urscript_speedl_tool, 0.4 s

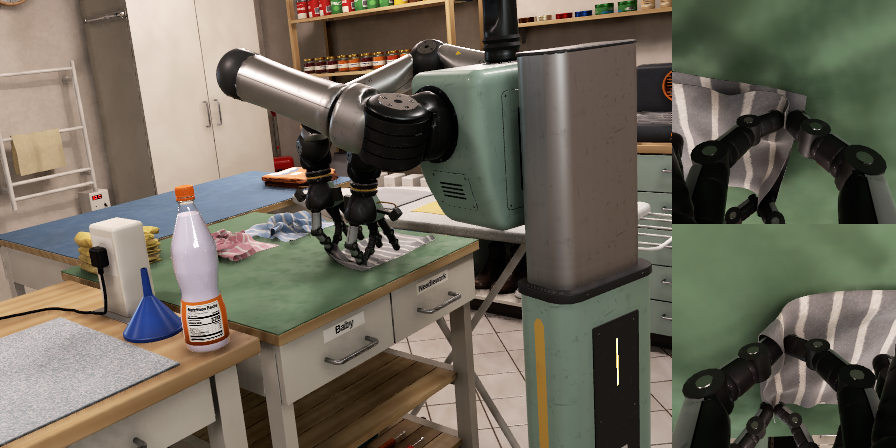R -57 446 1639, 8 99 -7, 68 0 74, 0, tips 0 -9 145, 23 86 142, 0 6 146, -23 78 145. L 12 459 1548, -11 99 10, -68 0 -73, 0, tips 0 10 146, 23 -92 138, 0 -7 146, -23 -86 141. Base. Camera 1347, -2 24 97, 99 10 0

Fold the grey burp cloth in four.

speedl(in_tool([0.000, 0.000, 0.000, 0.00, 0.00, 0.00]), a=5) # right
rq_move(255) # right
set_thumb([0.000, 0.000, 0.000]) # right
set_index([0.000, 0.000, 0.000]) # right
set_middle([0.000, 0.000, 0.000]) # right
set_ring([0.000, 0.000, 0.000]) # right
speedl(in_tool([0.000, 0.000, 0.000, 0.00, 0.00, 0.00]), a=5) # left
rq_move(192) # left
set_thumb([0.000, 0.045, 0.004]) # left
set_index([0.000, -0.021, -0.019]) # left
set_middle([0.000, -0.050, 0.006]) # left
set_ring([0.000, -0.033, -0.027]) # left
set_base([0.000, 0.000, 0.000])
